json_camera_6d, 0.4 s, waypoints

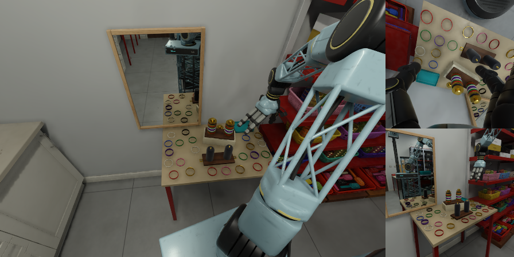R 377 -24 927, -2 71 70, -92 26 -30, 116, tips 0 -73 176, 30 124 157, 0 66 178, -30 124 157. Base. Camera 956, 0 -71 -71
{"arm": {"position": [0.377, -0.024, 0.927], "rotation": [0.398, 0.649, -0.649, -0.917, 0.263, -0.300], "gripper": 0.116, "thumb": [0.000, -0.073, 0.176], "index": [0.030, 0.124, 0.157], "middle": [0.000, 0.066, 0.178], "ring": [-0.030, 0.124, 0.157]}, "base": [0.000, 0.000, 0.000]}

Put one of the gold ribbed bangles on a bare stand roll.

{"arm": {"position": [0.383, 0.000, 0.972], "rotation": [0.442, 0.635, -0.633, -0.897, 0.300, -0.326], "gripper": 0.088, "thumb": [0.000, -0.062, 0.176], "index": [0.030, 0.125, 0.157], "middle": [0.000, 0.048, 0.178], "ring": [-0.030, 0.125, 0.157]}, "base": [0.000, 0.000, 0.000]}
